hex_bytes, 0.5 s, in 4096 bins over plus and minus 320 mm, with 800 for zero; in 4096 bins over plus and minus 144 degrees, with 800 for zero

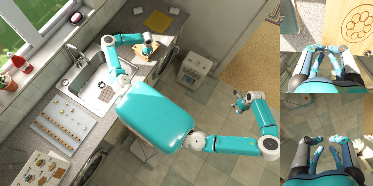R 609 1208 348, 0 100 1, 99 0 -14, 26, tips 0 -20 123, 20 0 123, 0 20 123, -20 0 123. L 26 1345 854, 0 100 1, -27 -1 96, 15, tips 0 14 123, 14 0 123, 0 -14 123, -14 0 122. Base. Camera 1438, -2 93 35, 100 3 0

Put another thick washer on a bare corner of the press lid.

800800800800800800C9F8008008008008008008008008008008008007FD7FE838800800800FFF800800800800800800800800800800800800800800800
